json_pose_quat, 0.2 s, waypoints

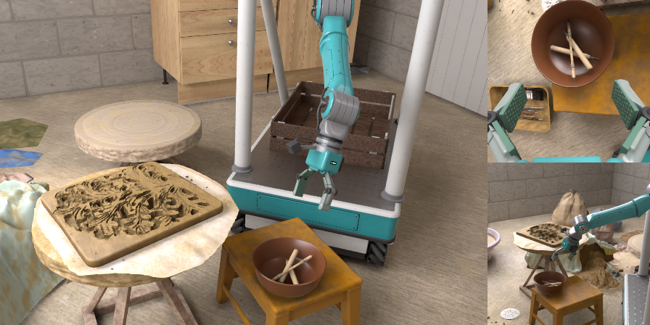R 755 59 442, 41 -14 -90, -69 -70 -21, 96. Camera 1721 200 1059, -84 -27 -47, -32 95 3
{"arm": {"position": [0.755, 0.059, 0.442], "rotation": [0.018, -0.894, 0.388, -0.224], "gripper": 0.096}}

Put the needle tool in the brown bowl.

{"done": true}
